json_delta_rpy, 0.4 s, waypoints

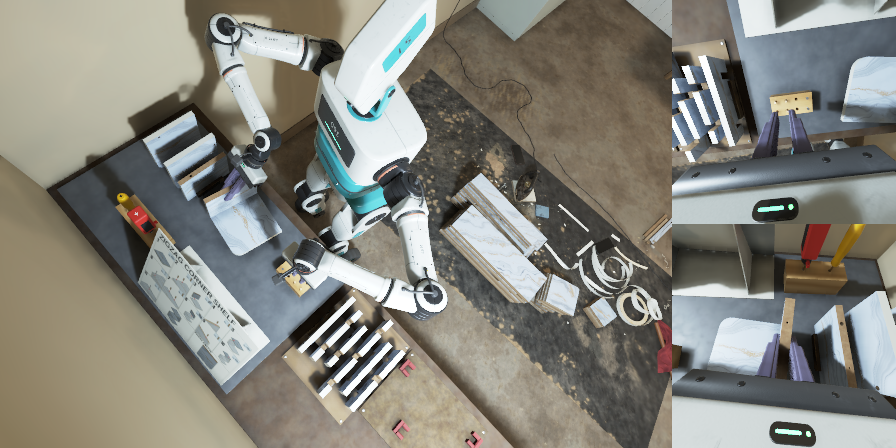R 475 -40 159, 57 6 -82, 13 -99 1, 17. L 382 302 184, 0 0 -100, 30 -96 0, 19. Base. Camera 570 464 1317, -30 -22 -93, -87 45 18

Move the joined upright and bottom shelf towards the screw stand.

{"right": {"position": {"x": -0.8, "y": 0.7, "z": -23.1}, "rotation": {"roll": 0.5, "pitch": 0.4, "yaw": 0.1}, "grip": 0.00}, "left": {"position": {"x": -0.4, "y": -0.3, "z": 0.3}}}
